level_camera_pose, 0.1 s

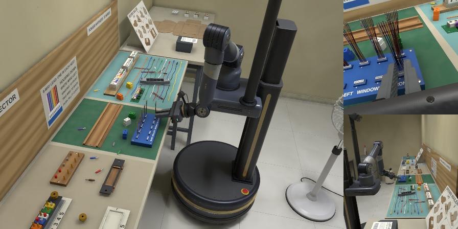R 1 871 1194, -92 35 19, 17 -8 98, 13. Base. Camera 922, 4 59 81, 100 -8 0
R500718549408535519517492598013 B500500500

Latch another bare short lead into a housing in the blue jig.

R500718548408535519517492598000
